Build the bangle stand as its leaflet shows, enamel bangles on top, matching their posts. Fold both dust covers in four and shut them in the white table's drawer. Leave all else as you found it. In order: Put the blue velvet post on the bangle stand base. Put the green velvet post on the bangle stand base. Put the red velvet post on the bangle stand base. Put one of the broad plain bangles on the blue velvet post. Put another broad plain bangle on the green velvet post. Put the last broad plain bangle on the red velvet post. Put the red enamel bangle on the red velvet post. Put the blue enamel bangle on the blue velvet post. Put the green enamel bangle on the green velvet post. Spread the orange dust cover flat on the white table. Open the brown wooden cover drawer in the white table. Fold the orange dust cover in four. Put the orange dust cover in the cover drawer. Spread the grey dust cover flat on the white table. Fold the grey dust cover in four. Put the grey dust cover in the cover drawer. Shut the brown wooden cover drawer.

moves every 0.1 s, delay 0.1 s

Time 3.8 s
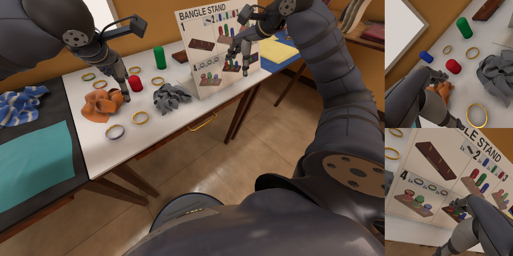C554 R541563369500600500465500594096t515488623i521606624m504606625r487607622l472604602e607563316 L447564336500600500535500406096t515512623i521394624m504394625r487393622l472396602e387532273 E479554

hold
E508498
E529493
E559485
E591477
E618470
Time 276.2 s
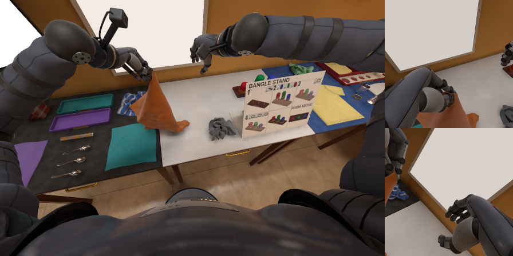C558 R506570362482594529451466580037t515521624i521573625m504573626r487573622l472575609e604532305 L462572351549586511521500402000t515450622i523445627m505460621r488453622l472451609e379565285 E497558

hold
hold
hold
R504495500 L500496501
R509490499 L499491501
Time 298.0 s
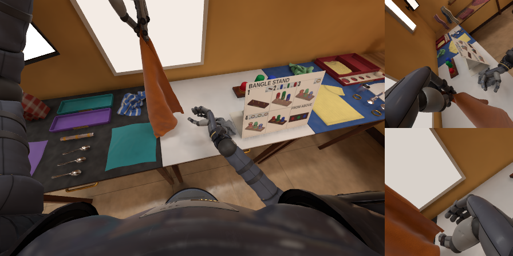C558 R500621345411521541538485591034t515523624i521572625m504572625r487572622l472574609e583628241 L464542354513599504405514471000t515449621i523445627m505461621r488453622l472451609e394547302 E497558

hold
hold
hold
hold
hold
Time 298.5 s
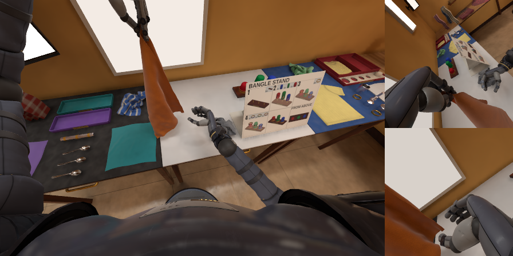C558 R500621345411521541538485591034t515523624i521572625m504572625r487572622l472574609e583628241 L464542354513599504405514471000t515449621i523445627m505461621r488453622l472451609e394547302 E497558

hold
hold
hold
hold
hold
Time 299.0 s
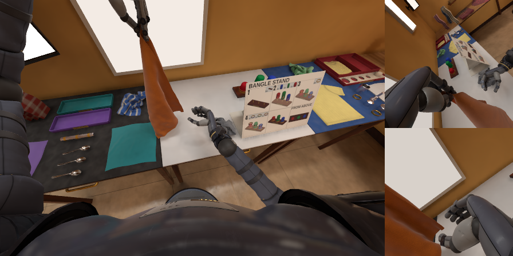C558 R500621345411521541538485591034t515523624i521572625m504572625r487572622l472574609e583628241 L464542354513599504405514471000t515449621i523445627m505461621r488453622l472451609e394547302 E497558

hold
hold
hold
hold
hold
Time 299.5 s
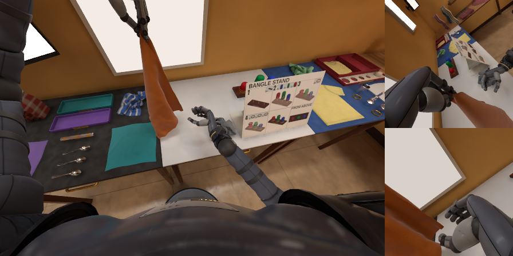C558 R500621345411521541538485591034t515523624i521572625m504572625r487572622l472574609e583628241 L464542354513599504405514471000t515449621i523445627m505461621r488453622l472451609e394547302 E497558

hold
hold
hold
hold
R497500504500498500500t500498500i500502500m500502500r500502500l500502500
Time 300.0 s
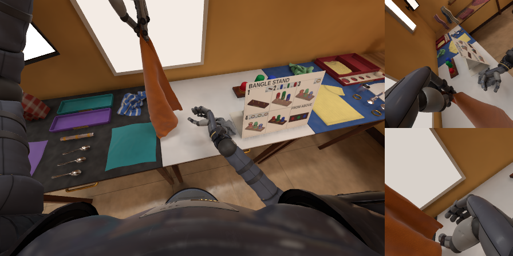C558 R500621345411521541538485591034t515523624i521572625m504572625r487572622l472574609e583628241 L464542354513599504405514471000t515449621i523445627m505461621r488453622l472451609e394547302 E497558

R493501508500497500500t500490500i500510500m500510500r500510500l501508500
R490502512500495500500t500490500
R488503514500493500500l500507500
R487503514500493500500
R485504512500494500500
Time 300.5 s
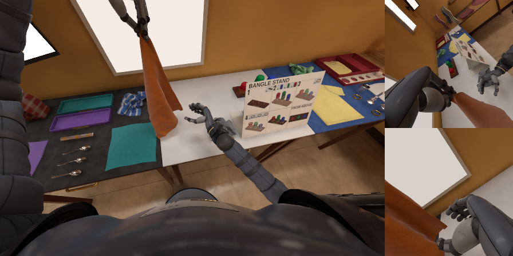C558 R495622350408521532530485594053t515513624i521581625m504581625r487582622l473583609e585626254 L464542354513599504405514471000t515449621i523445627m505461621r488453622l472451609e394547302 E497558

R483504510500496500500
R482503508
R482503505
R484504503
R489503502
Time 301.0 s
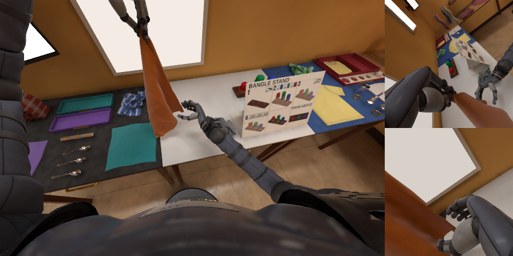C558 R485624354406521528525485596054t515512624i521581625m504581625r487582622l473583610e578627260 L464542354513599504405514471000t515449621i523445627m505461621r488453622l472451609e394547302 E497558

R493501501
R496500501
R499500500
hold
hold
hold
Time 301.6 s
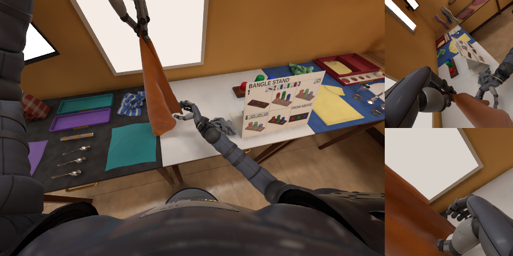C558 R482625355406521528525485596054t515512624i521581625m504581625r487582622l473583610e576628261 L464542354513599504405514471000t515449621i523445627m505461621r488453622l472451609e394547302 E497558

Rt500506500i500495500m500495500r500495500l500496500
hold
Ri500495500m500495500r500495500
Rt500504500i500495500m500495500r500495500l500496500
Rt500504500i500495500m500495500r500494500
Ri500495500m500495500r500494500l500496500
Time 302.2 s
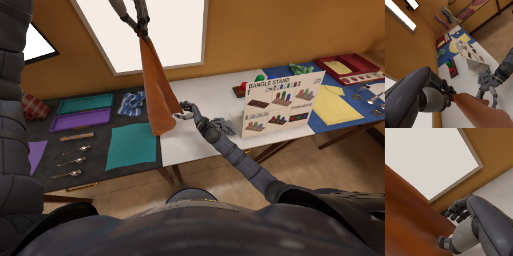C558 R482625355406521528525485596039t515520624i521573625m504573625r487574622l472577610e576628261 L464542354513599504405514471000t515449621i523445627m505461621r488453622l472451609e394547302 E497558

Rt500504500i500495500m500495500r500494500l500496500
Rt500504500i500495500m500495500r500494500l500496500
Rt500504500i500495500m500495500r500494500l500496500
Rt500504500i500495500m500495500r500494500l500496500
Rt500504500i500495500m500495500r500494500l500495500
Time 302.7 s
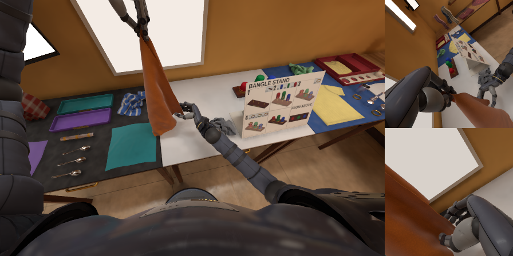C558 R482625355406521528525485596026t515525624i521566625m504566625r487564622l472571610e576628261 L464542354513599504405514471000t515449621i523445627m505461621r488453622l472451609e394547302 E497558

Rt500504500i500495500m500495500r500494500l500495500
Rt500504500i500495500m500495500r500494500l500495500
Rt500505500i500495500m500495500r500494500l500494500
Rt500505500i500495500m500495500r500494500l500494500
Rt500505500i500495500m500495500r500494500l500494500
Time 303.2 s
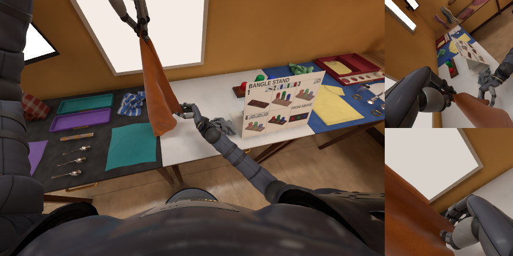C558 R482625355406521528525485596011t515532624i521558625m504558625r487555622l472562610e576628261 L464542354513599504405514471000t515449621i523445627m505461621r488453622l472451609e394547302 E497558

Rt500505500i500495500m500495500r500495499l500494500
Rt500505500i500494500m500495500r500494499l500494500
Rt500505500i500494500m500495500l500494500
Rt500505500m500497500r500499500l501495500
Rt499505500i500495499m500495500r500499500l501494499
